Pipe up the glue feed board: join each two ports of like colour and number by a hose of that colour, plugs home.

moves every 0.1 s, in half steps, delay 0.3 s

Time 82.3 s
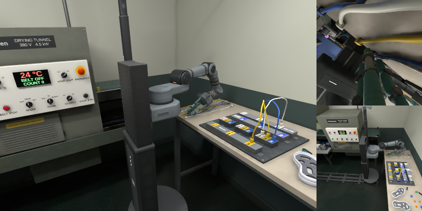C520 R553631554420542457541590513026e586552562

R483502486
R487502493
hold
hold
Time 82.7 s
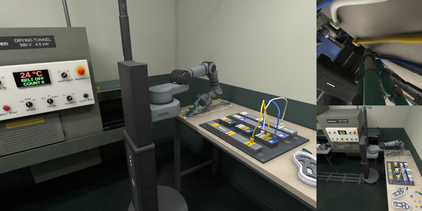C520 R550632551420542457541590513023e586551561

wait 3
R498502498
R496504498500500500497
R496504498
R496504500500500500495
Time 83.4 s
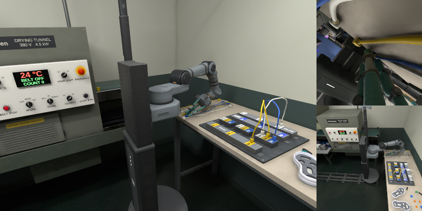C520 R549632550420542457541590513023e586551562

hold
R500504498502500500481
R500494498500500498500
R502482496501500494500
